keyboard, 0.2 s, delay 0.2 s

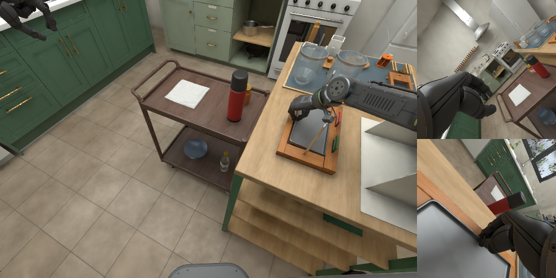R 330 518 498, 20 97 14, -83 10 55, 0, tips 13 34 104, 20 42 106, 5 44 105, -9 36 47, -18 35 43. L -348 179 431, 10 93 36, -47 36 -81, 16, tips 13 -25 105, 20 -53 105, 5 -54 106, -8 -34 55, -18 -33 50. Base. Head -2 52. Camera 562, 0 79 61, 100 0 0

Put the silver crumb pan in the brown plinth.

R> r1 index 0 1 1
